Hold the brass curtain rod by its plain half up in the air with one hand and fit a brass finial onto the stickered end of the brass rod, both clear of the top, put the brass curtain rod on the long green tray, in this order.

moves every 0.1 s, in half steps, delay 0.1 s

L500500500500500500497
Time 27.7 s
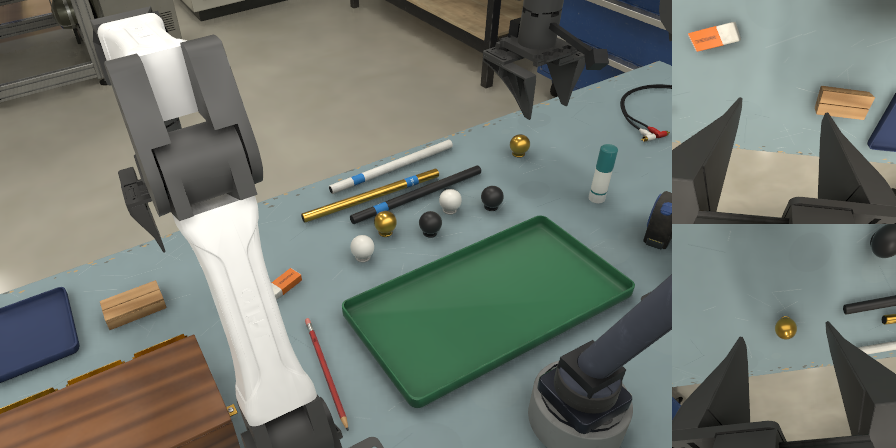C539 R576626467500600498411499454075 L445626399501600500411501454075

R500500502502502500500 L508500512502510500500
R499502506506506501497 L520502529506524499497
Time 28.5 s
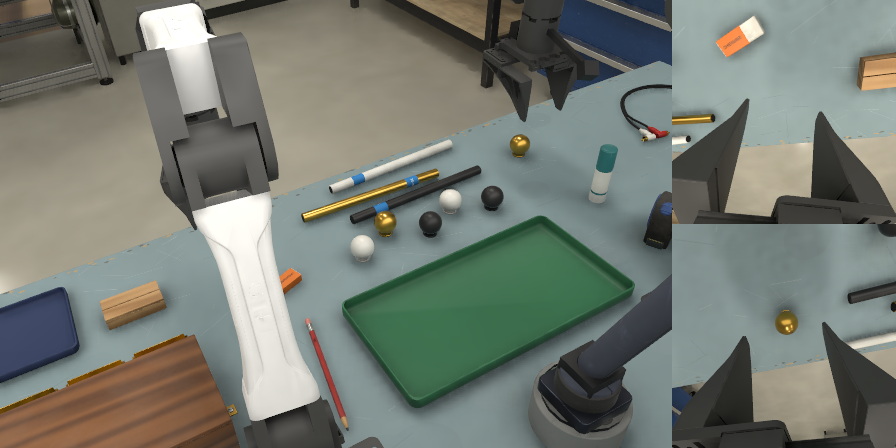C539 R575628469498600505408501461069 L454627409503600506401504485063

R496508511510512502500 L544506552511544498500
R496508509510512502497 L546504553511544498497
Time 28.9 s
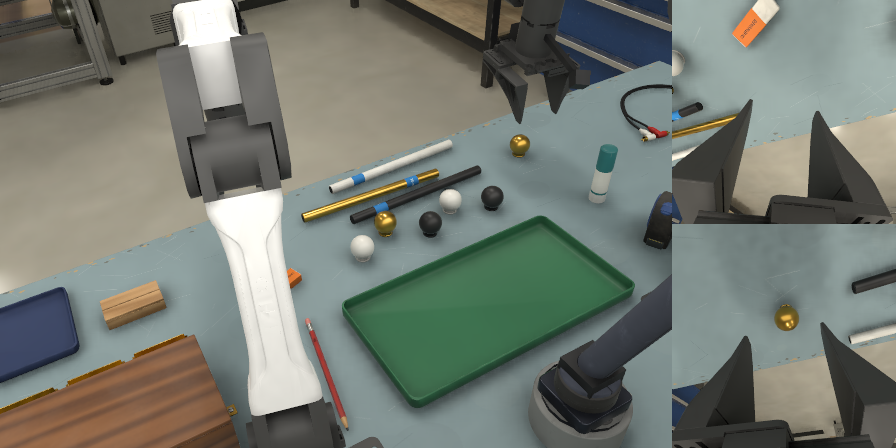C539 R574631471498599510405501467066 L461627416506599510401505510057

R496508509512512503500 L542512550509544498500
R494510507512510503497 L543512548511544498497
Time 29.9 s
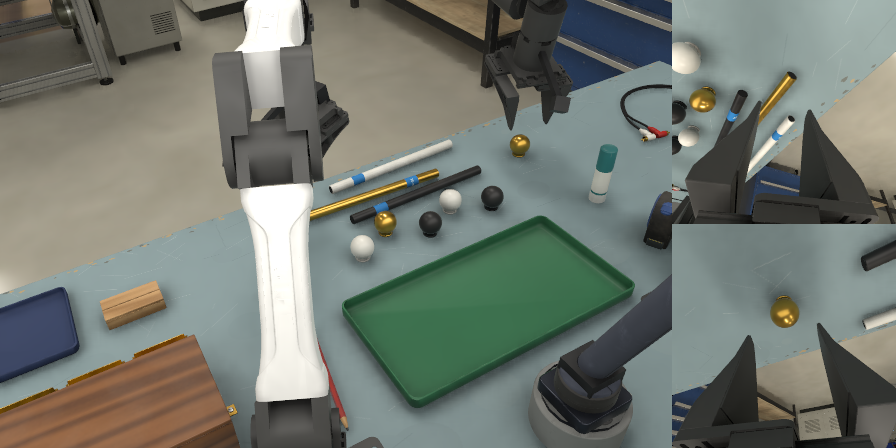C539 R571637475497597524401502483060 L478632436515597517426500567042

R497510505509510504500 L541534536507544497500
R499508506510510502496 L540544531507544497497
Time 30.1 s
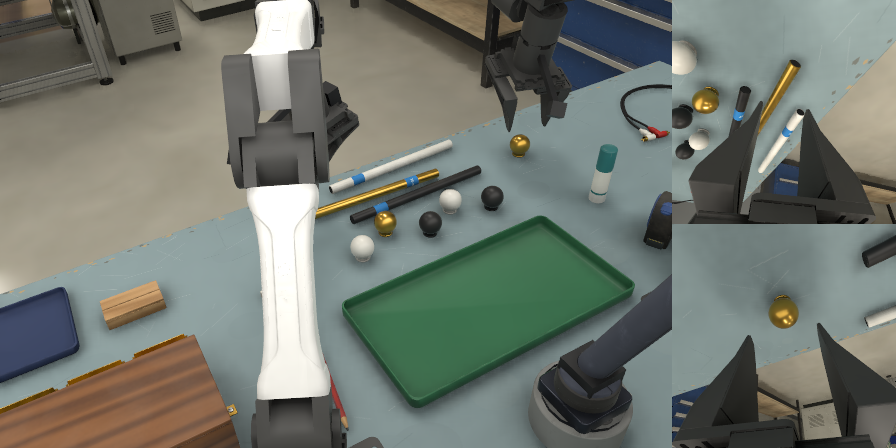C539 R571638475497596526401501486060 L482634439518597517435499576039

R499508504508508502500 L533550526505538497500
R499510504 L525552518504528499500
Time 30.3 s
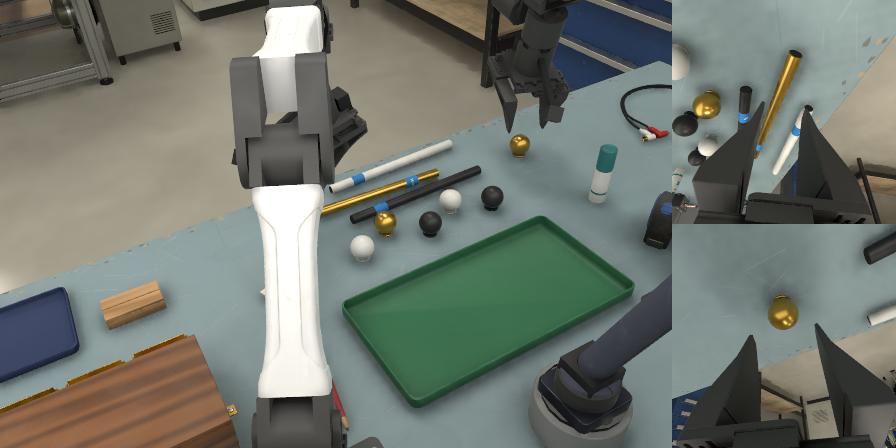C539 R571639476497596528401501488056 L485637441521596516445498583036

R498508502 L515546507
L510538500
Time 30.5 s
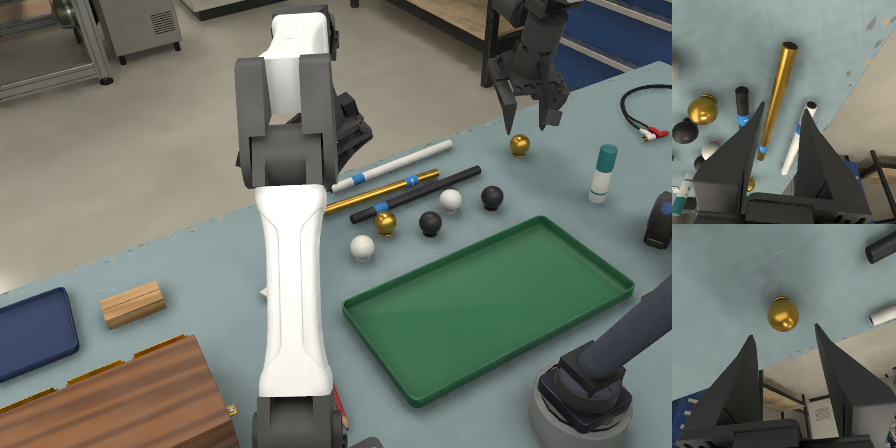C539 R571640476497596529401500490056 L486640443522596517451495587036

hold
L507516497
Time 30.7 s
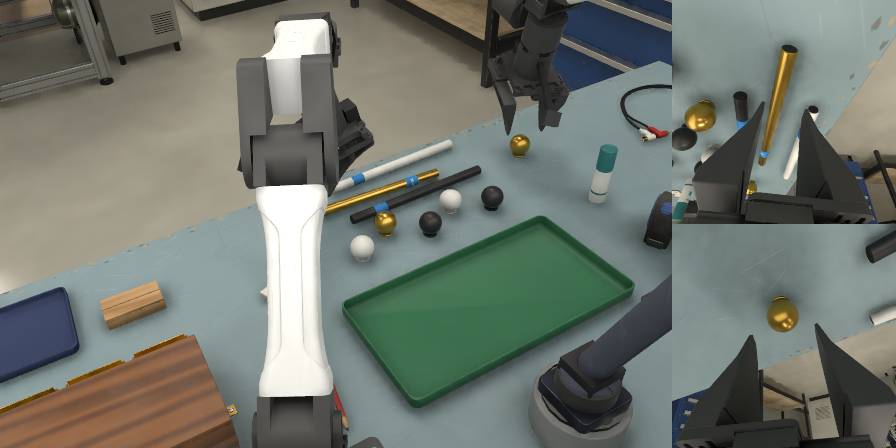C539 R571640476497596529401500490056 L486641443522596517452496587036

R500500500502502498497 L507516497496504499497
R503512505496500499500 L509526496497504497500
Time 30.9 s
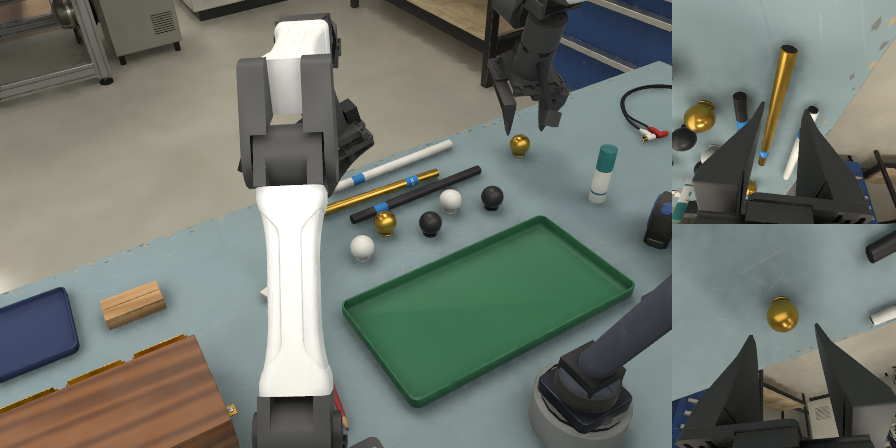C539 R571640476497596529401500490056 L486641443522596517452495588036

R506528511485500501500 L515540495495504495500
R504546517479500502500 L519556496493502494500
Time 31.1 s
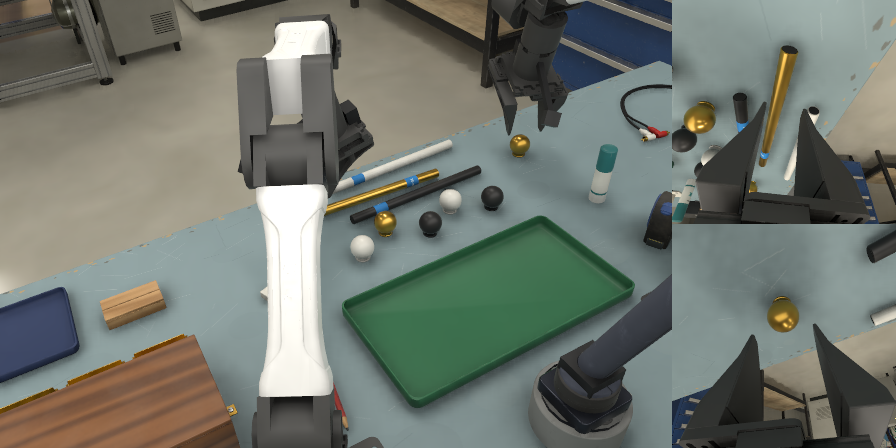C539 R571641476497596528401500490053 L487643443522596517452496588033

R501556525479500502500 L519562498
R499554522485500501500 L515558499495500497500
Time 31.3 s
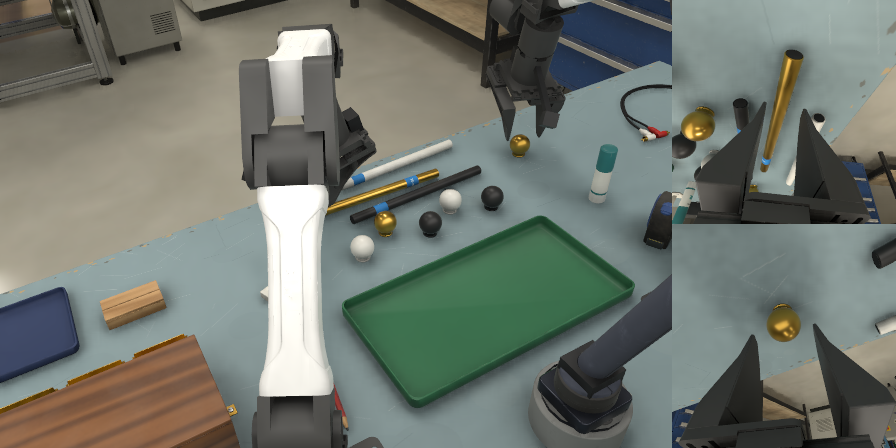C539 R571645478497598522401499490053 L488647443524596515453498588033

R499548514 L511550498
R501536506 L509538498
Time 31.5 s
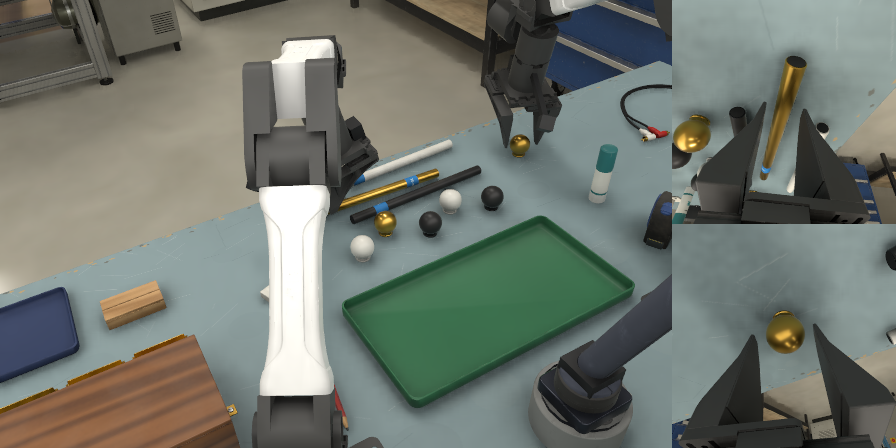C539 R571650479497598518401499490053 L489650443524596515453498588033

hold
L508520493
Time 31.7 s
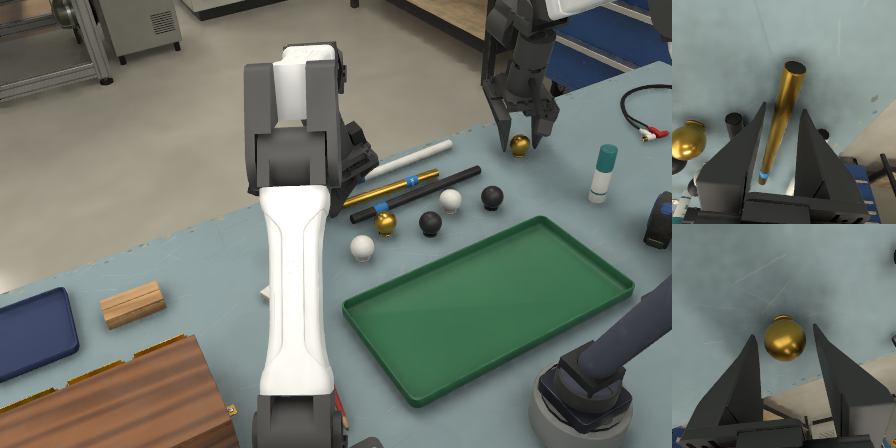C539 R571651480496598518401498490053 L489652444524596515453498588033

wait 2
R501510494 L508520493
R496504491500500502460 L508522493496500499467
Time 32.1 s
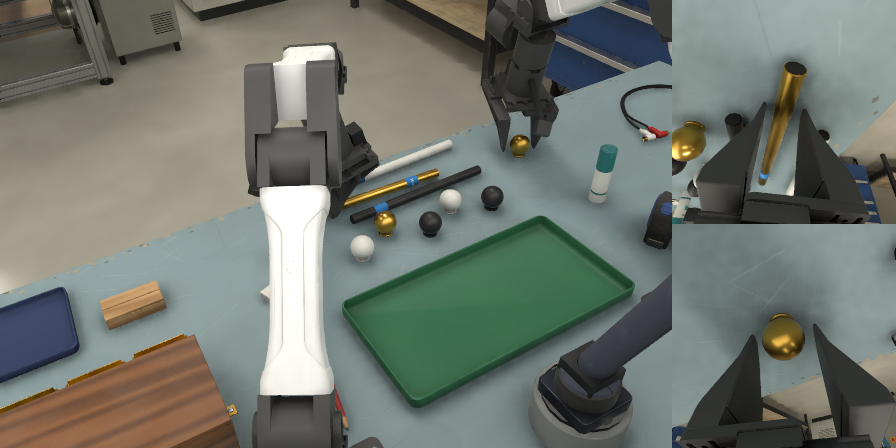C539 R571651480496598519401498490053 L489652444524596515453498588033

R494502490500500502460
R498502491500500502460
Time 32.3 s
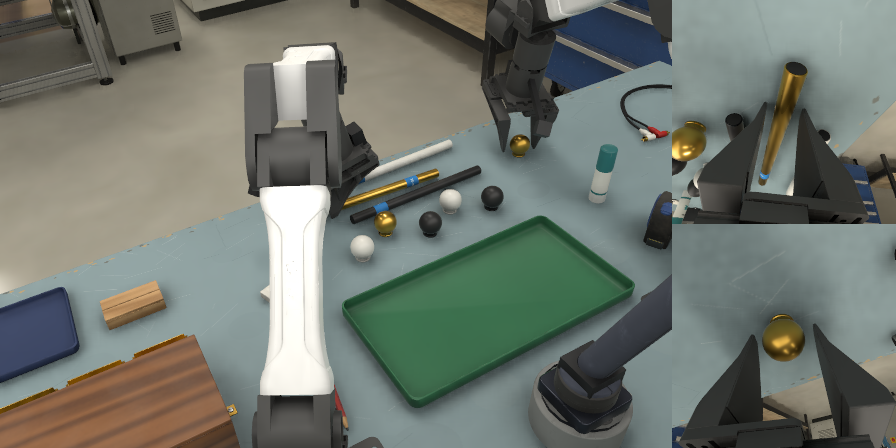C539 R570652480496598519401498490053 L489652443524596514452499588021

R497498495
hold
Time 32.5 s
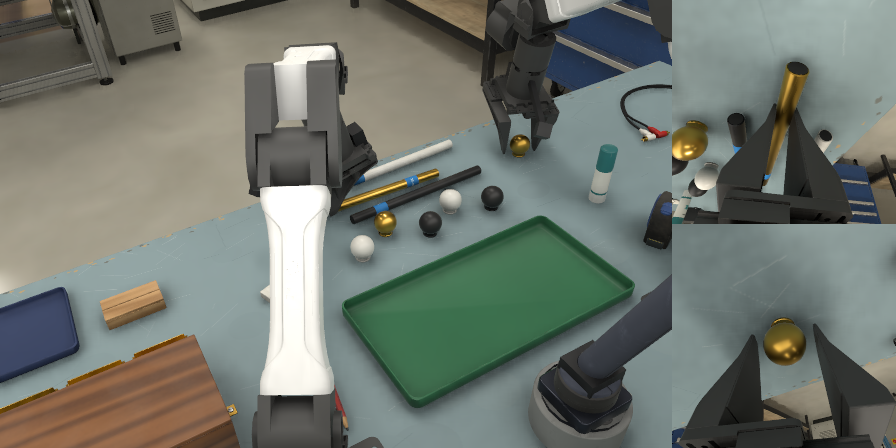C539 R571652479496598518401498490053 L489652443524596514452499588015

hold
R495494497502500502466
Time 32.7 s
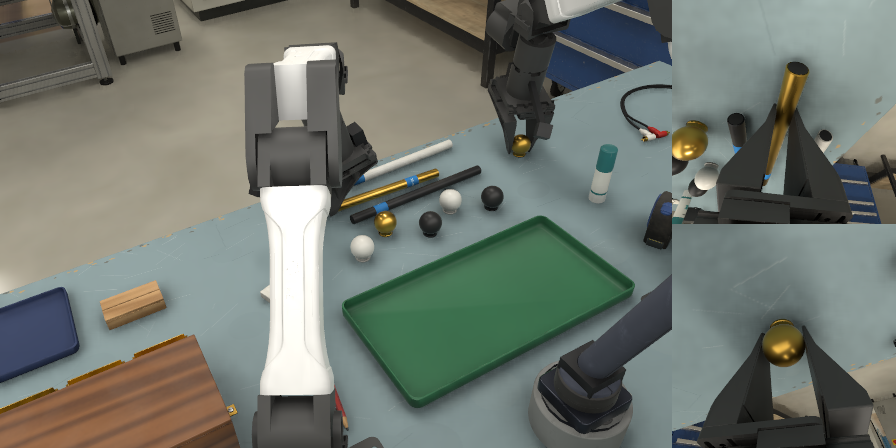C539 R571652479496598518401498490033 L489652443524596514452499588015

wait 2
R498478500 L505504497
R502452502499500506500 L504478499500500498500
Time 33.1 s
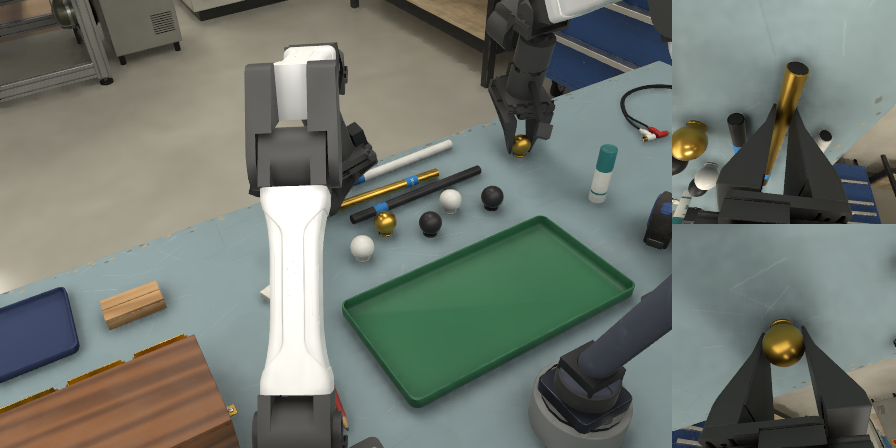C539 R571652479496598518401498490033 L489652443524596514452499588015

R498426498495498515500 L502460500505498495500
R491406496490496528500 L500446502510494492500
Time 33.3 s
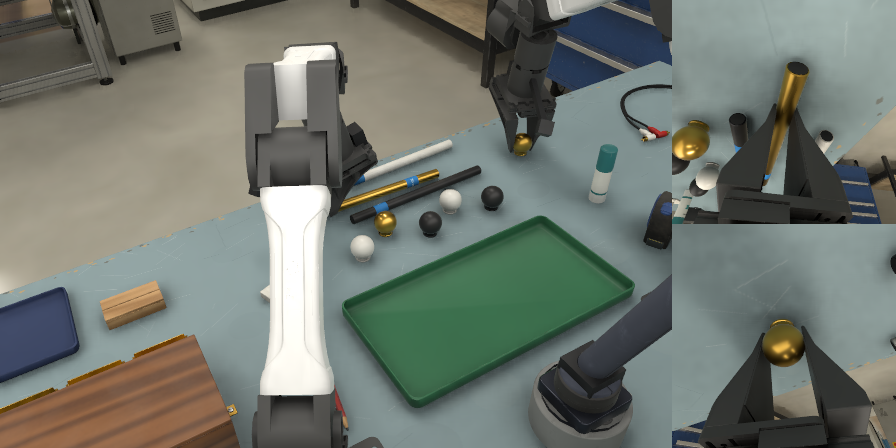C539 R571650478496599516401497490033 L489651443524596513452500588015

R486398491486496538500 L504432499515492487500
R483398484483496541500 L507420485518488483500
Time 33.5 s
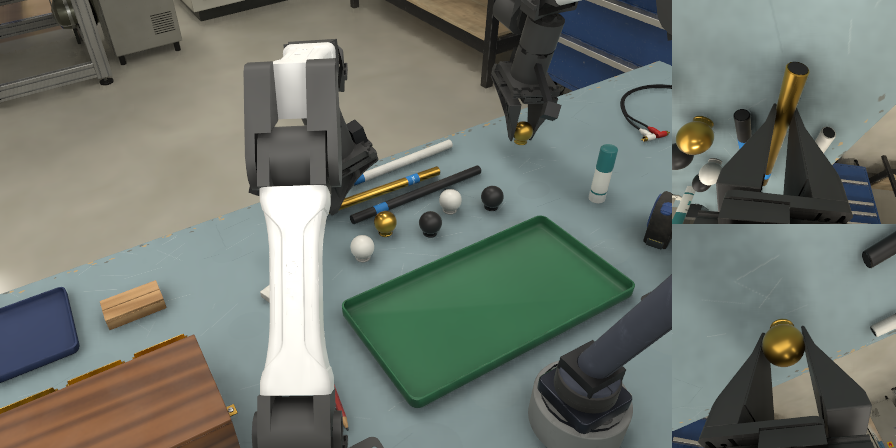C539 R570643478487598512401488489033 L489649442526596515451500587015

R478400477481494541500 L512420472520488482500
R475404472481494541500 L521428460518488481500
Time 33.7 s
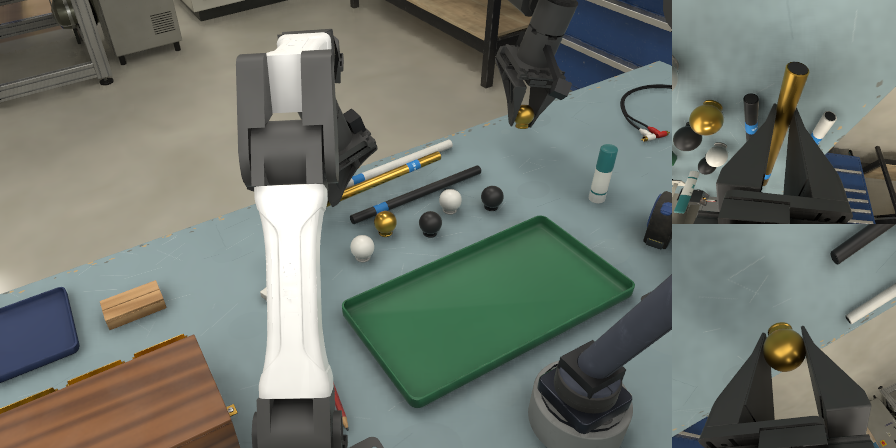C539 R569635476476597505403476489032 L490643441529594519448498586015

R474404468481494541500 L528444447516488481500
R474406462480494543500 L532454439514488481500
